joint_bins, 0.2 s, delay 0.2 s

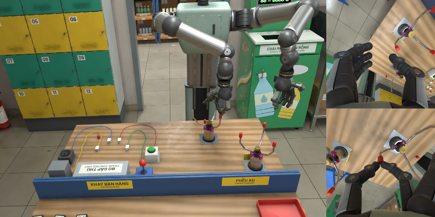R joints 103 -10 -116 78 -67 19 -43, 500 98 230, -2 -3 -100, -76 -65 4, 1, tips 0 -11 145, 23 102 129, 0 8 146, -23 102 129. L joints 120 50 -129 96 -72 18 -99, 544 365 299, -1 -1 -100, 62 -78 0, 37, tips 0 28 145, 23 -26 147, 0 -26 146, -23 -26 146. Torso joints 902. Base. Camera 1760 -17 996, -85 -12 -51, -11 99 -5

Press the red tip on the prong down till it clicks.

125 127 126 126 129 127 127 0 128 130 127 128 126 129 128 124 126 128 127 129 128 128 128 127 128 128 128 73 128 128 128 128 128 128 128 128 128 128 128 128 128 128 128 128
